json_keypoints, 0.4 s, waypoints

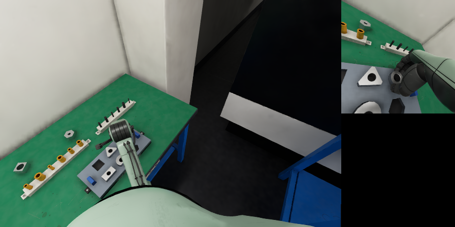R 588 29 50, 0 0 -100, 100 2 0, 39, tips 20 27 149, 31 85 150, 8 85 150, -14 52 67. Base. Camera 100 -31 772, 58 -26 -77, -41 -91 0
{"arm": {"points": [588.1, 29.3, 170.0, 558.4, 28.5, 50.1, 617.4, 29.9, 50.0], "thumb": [19.7, 26.8, 148.6], "index": [31.1, 85.1, 149.9], "middle": [8.1, 84.8, 149.9], "ring": [-13.6, 52.1, 67.1]}, "base": [0.0, 0.0, 0.000]}

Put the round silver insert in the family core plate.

{"arm": {"points": [587.5, 29.5, 169.1, 556.7, 28.7, 49.1, 618.3, 30.1, 49.1], "thumb": [19.8, 25.7, 148.6], "index": [31.1, 86.2, 149.9], "middle": [7.9, 85.8, 149.9], "ring": [-13.6, 52.1, 67.0]}, "base": [0.3, 0.0, 0.000]}
